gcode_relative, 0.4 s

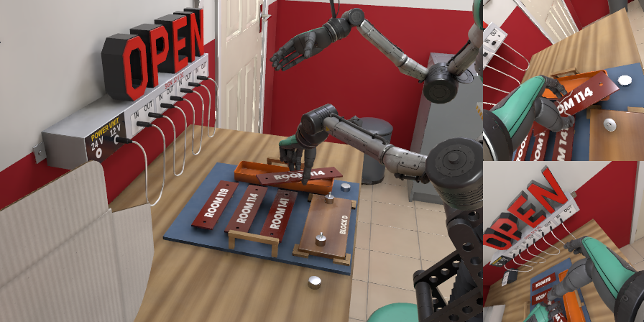R 557 -176 318, 29 87 -39, 86 -42 -31, 96, tips 15 -12 123, 21 106 124, 4 106 125, -13 107 122, -28 104 102. L 477 50 79, 2 -2 -100, -52 86 -2, 48, tips 15 -15 124, 24 -78 125, 7 -78 125, -10 -42 56, -22 -41 51. Base. Camera 360 1083 633, 23 -86 -45, -96 -26 2

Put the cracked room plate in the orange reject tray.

T2 G91 G1 X27.2 Y-38.1 Z0.0 A0.2 B0.3 C-19.8 S33.0
